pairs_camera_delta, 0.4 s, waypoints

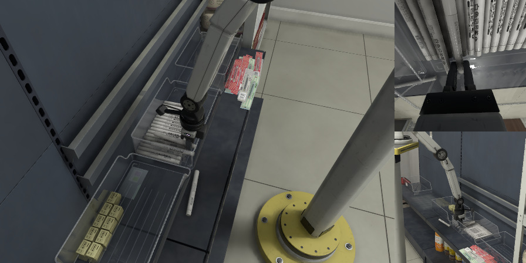R -22 35 881, -7 63 77, 31 -72 62, 12. Camera 719, 1 -66 -75

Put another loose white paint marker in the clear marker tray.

position x=+0 y=+0 z=+0 rotation rx=-0.3 ry=-0.1 rz=+0.1 grip=+12
